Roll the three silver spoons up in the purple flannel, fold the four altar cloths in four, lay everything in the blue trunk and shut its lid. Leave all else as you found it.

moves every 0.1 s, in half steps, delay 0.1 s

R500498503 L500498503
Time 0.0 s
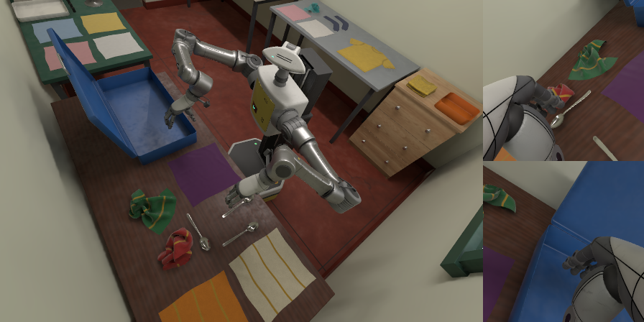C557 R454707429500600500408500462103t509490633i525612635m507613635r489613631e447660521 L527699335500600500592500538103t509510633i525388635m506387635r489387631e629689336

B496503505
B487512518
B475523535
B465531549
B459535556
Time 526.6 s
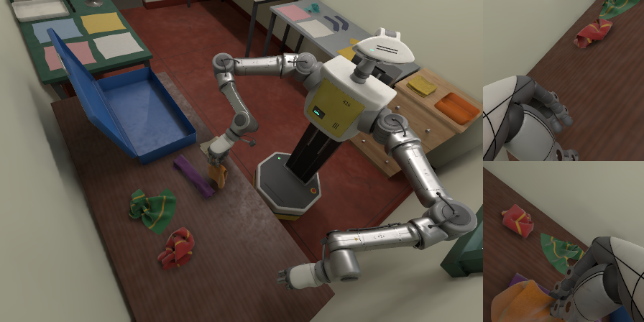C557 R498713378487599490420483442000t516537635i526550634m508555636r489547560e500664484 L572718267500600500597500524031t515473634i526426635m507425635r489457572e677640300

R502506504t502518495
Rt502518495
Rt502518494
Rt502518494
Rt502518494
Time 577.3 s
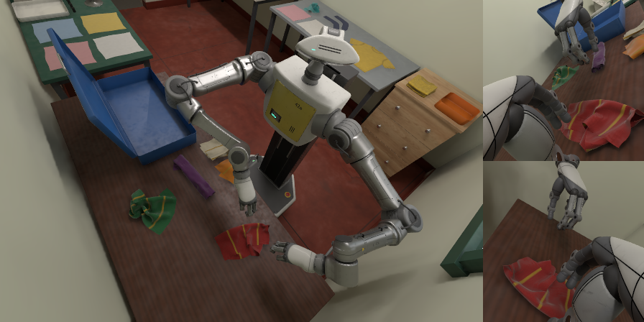C557 R533712331503599490532490406048t513519634i526584635m507583635r489543571e457650419 L567716286473596512590529467044t514479634i526419636m507419636r489457572e676680314

L503498500
hold
hold
hold
L499496504
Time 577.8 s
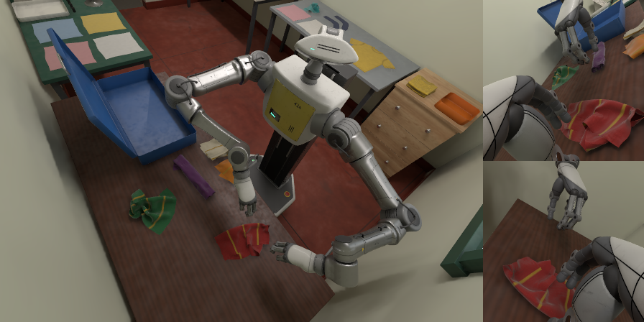C557 R533712331503599490532490406048t513519634i526584635m507583635r489543571e457650419 L567716286473596512590529467044t514479634i526419636m507419636r489457572e676680314

hold
hold
hold
hold
B500501508
B501503524
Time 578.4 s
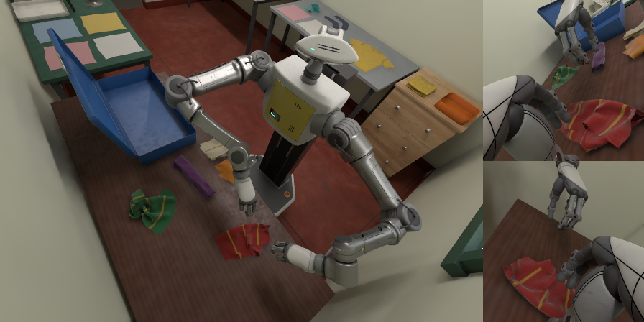C557 R533712331503599490532490406048t513519634i526584635m507583635r489543571e457650418 L568716286474596511590529467044t514479634i526419636m507419636r489457572e677680315

B502505543
B503506555
B503507559
B502506553
B501505540
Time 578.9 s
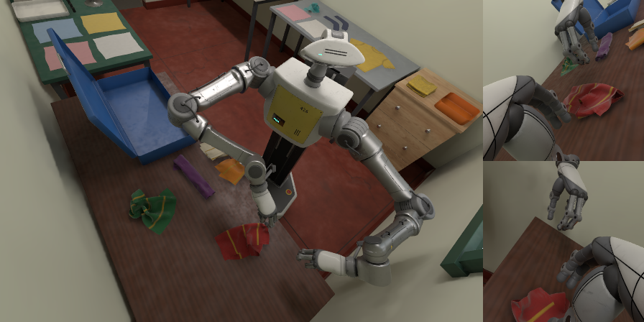C557 R557712318505599491549490413048t513519634i526584635m507583635r489543571e466650390 L599716280472596507594529484044t514479634i526419636m507419636r489457572e700680329

B501502520
hold
hold
hold
hold
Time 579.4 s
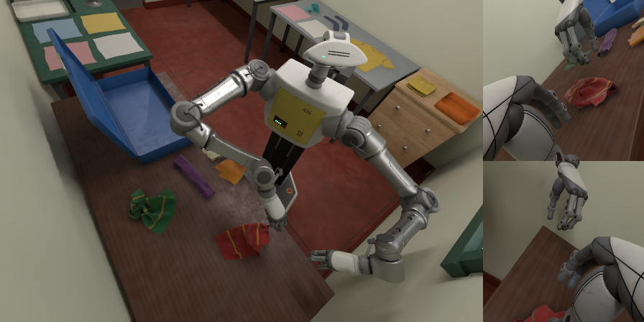C557 R560712317505599491552490415048t513519634i526584635m507583635r489543571e467650386 L604716280472596505595529487044t514479634i526419636m507419636r489457572e704680332

hold
hold
hold
R505518474512494507500m500499500
R515538446525488517500t500503500i500499500
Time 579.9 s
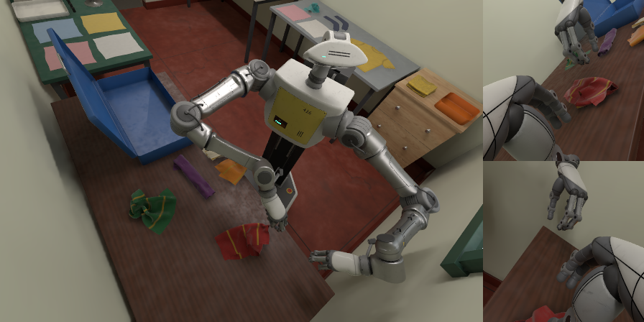C557 R561714315504600494553493416048t513519634i526584635m507583635r489543571e470648383 L604716281472596505595529487044t514479634i526419636m507419636r489457572e704680332

R520546436528486519500t500508500i500497500m500497500r500500498
R516546447524488519500t500501500i500498500m500498500r501500500
R506546464517490514500t500503500i500498500m500498500r500500499
R497546478514492511500t499497500m500501500r500500501
R494550485511492509500m500501500
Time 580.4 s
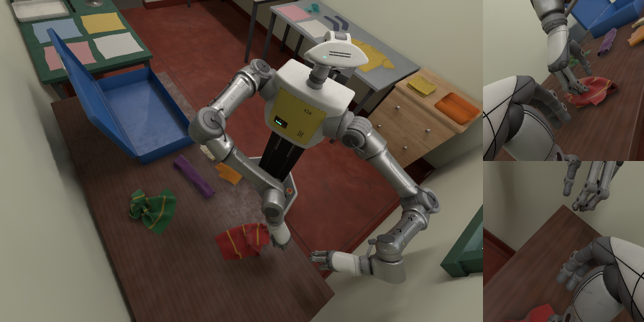C557 R563727303489598515561519423042t514523634i526581635m507581635r489543571e490640369 L604716280472596505595529487044t514479634i526419636m507419636r489457572e704680332

R497554488508492509500
R497550490507494508500i500501500
R497542495507496508500e534522483
R496532499505498507500
R496524505503500505500
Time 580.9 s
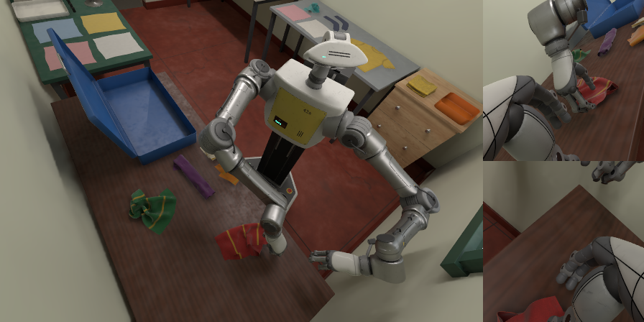C557 R562739301481596522563529428045t514520634i526581635m507582635r489543571e499647365 L604716280472596505595529487044t514479634i526419636m507419636r489457572e704680332

R495516506
R495510509502500501500
R497506508
hold
R500498503
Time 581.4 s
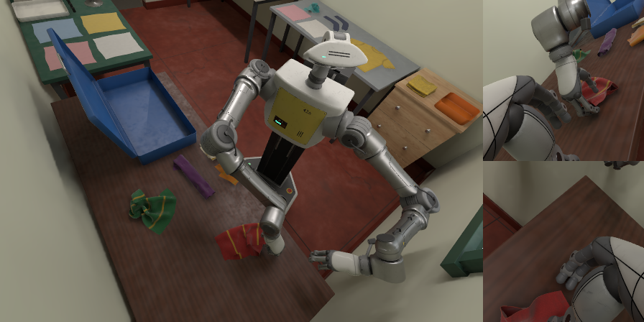C557 R561742302480595523563531428045t514520634i526581635m507582635r489543571e499648365 L604716280472596505595529487044t514479634i526419636m507419636r489457572e704680332

hold
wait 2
R498498506503500505500
R495496509508500509500
R495496509511500511500
R495494506511500511500
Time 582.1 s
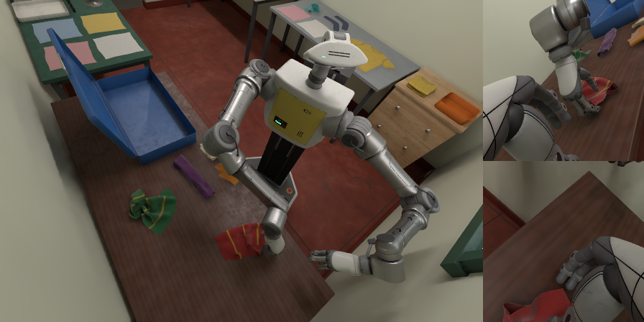C557 R560742303475593528561537430045t514520634i525581635m507582635r489543571e502647364 L604716280472596505595529487044t514479634i526419636m507419636r489457572e704680332

R495494506511500511500
R496496505513500510500
R499496504513500510500
R499496504511500511500
R499496504513500513500
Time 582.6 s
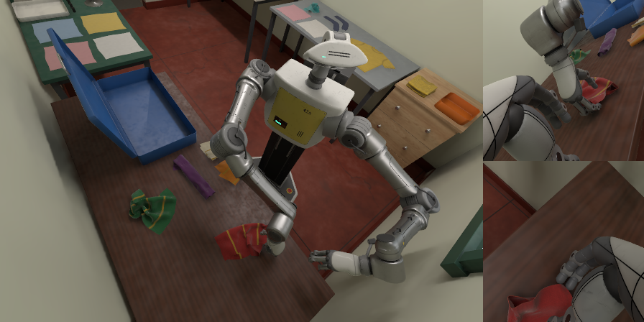C557 R559741304467586538557550435045t514520634i525581635m507582635r489543571e509647362 L604716280472596505595529487044t514479634i526419636m507419636r489457572e704680332

R500496503513500513500
R500494503511500511500
R499494502511500511500
R500496503513500513500e542528495
R500496503511500511500
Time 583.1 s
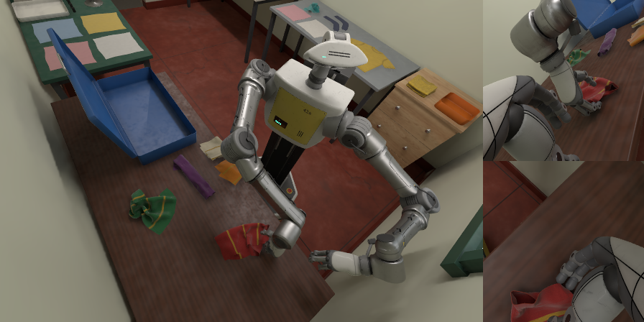C557 R559740304458577548551563442045t514520634i525581635m507582635r489543571e519650360 L604716280472596505595529487044t514479634i526419636m507419636r489457572e704680332

R500498503508500506500
R500498503
hold
hold
hold
hold
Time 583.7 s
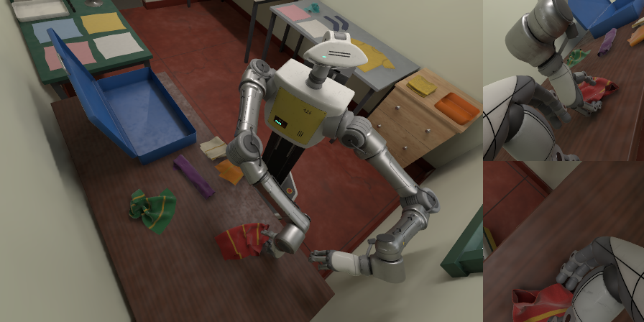C557 R559740304456574550549567444045t514520634i525581635m507581635r489543571e521652359 L604716280472596505595529487044t514479634i526419636m507419636r489457572e704680332

R498498503
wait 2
R499498504
Rm500500501
Rt500501500i500499500m500499500
R498500506494500495500t500504500e475514506
R497502508486500489500t500508499i500496500m500496499r500500497e444520512
R494502508482500484500t501512498i500494499m500494498
R494500508481500482500t500507499i500496499m500496499r500500497
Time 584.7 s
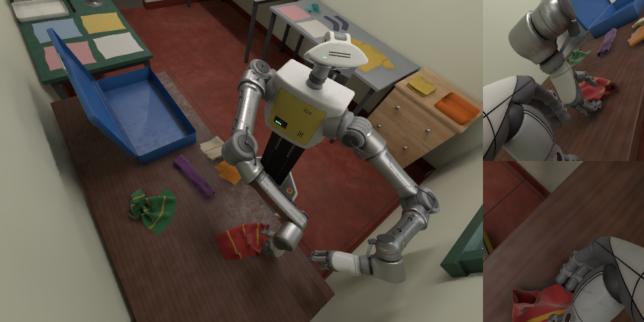C557 R559740305460580545552560440036t515526633i525579635m507579635r489544570e511654361 L604716280472596505595529487044t514479634i526419636m507419636r489457572e704680332

R495502509482500484500t499495501i500501500m500501501r500500502
R497502508482500484500i500502501r500500503
R497502508482500484500t499494501
R495502509482500484500t500499500m500499500
R495504509482500484500i500499500m500499500
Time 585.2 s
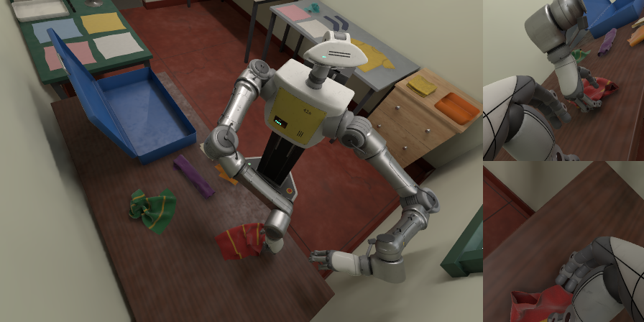C557 R558742305472591531560542432038t514524634i526578635m507578635r489543571e497655366 L604716280472596505595529487044t514479634i526419636m507419636r489457572e704680332

R495502506484500485500
R498502506489500491500
R499500504
hold
hold
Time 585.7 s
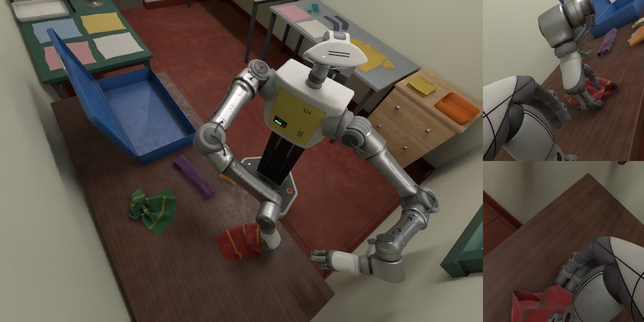C557 R558743306480595522563530428036t514524634i525577635m507577635r489544571e491657370 L604716280472596505595529487044t514479634i526419636m507419636r489457572e704680332

R499498504493500492500
R498500506487502487500t500503500i500499500m500498500
R495502506487502487500t500507499i500496499m500496499r500500497e474518517
R496500505490500490500t500508499m500496499e478512515
R498500503493500492500t500499500i500501500m500500501r500500501
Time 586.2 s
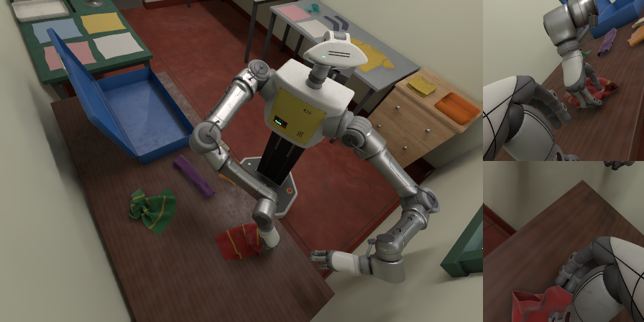C557 R558743306487598515564520426029t515529633i525574635m507574635r489544570e485660373 L604716280472596505595529487044t514479634i526419636m507419636r489457572e704680332

R500500503495500496500t499497501i500501501m500500501
R500498500i500502501m500501500
R503498500502500501500t500504500i500499500m500498499r500500499
R504498498505500504500t500501500i500499500m500498500r500499500
R505498497506500505500t501503500i500495500m500496500r500500501
